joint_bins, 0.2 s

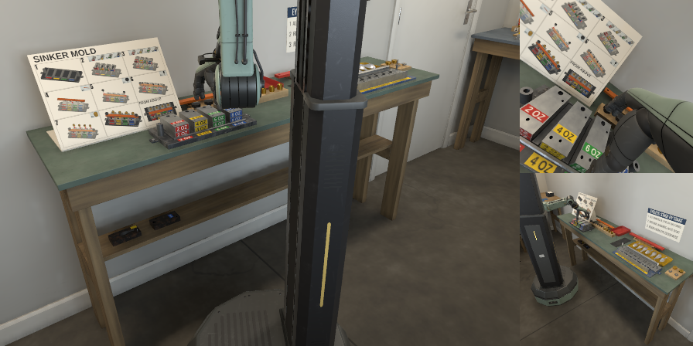R joints 91 -6 109 19 -71 -31, 154 -438 952, 1 -1 -100, 49 -87 1, 115, tips 20 -13 147, 31 125 149, 8 126 150, -13 48 79. Torso joints 832. Base. Camera 126 900 1420, -9 -87 -49, -99 11 -1

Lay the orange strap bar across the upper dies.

129 142 114 128 128 127 232 128 136 129 128 120 128 128 124 128 128 128 128 128 128 128 128
